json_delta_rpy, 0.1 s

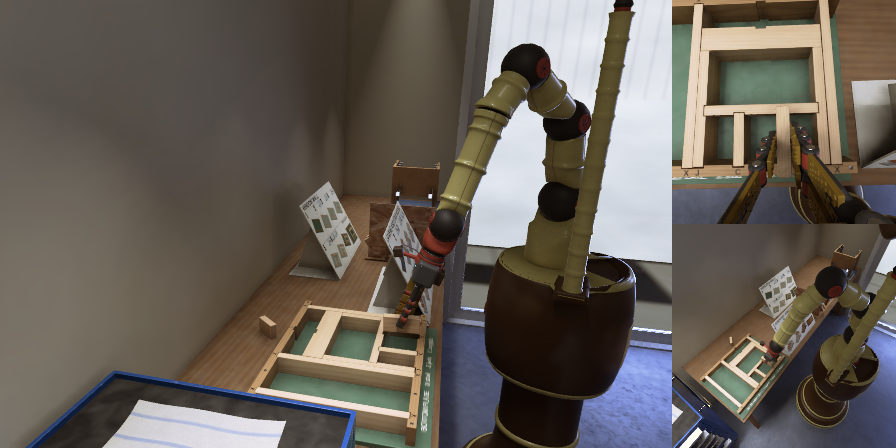R 350 389 903, 31 9 -95, 27 -96 0, 18. Base. Camera -4 1467 1506, 44 -85 -30, -89 -46 2

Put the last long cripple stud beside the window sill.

{"arm": {"position": {"x": 0.0, "y": -0.2, "z": -1.6}, "rotation": {"roll": 0.0, "pitch": 0.3, "yaw": -0.1}, "grip": 0.07}}
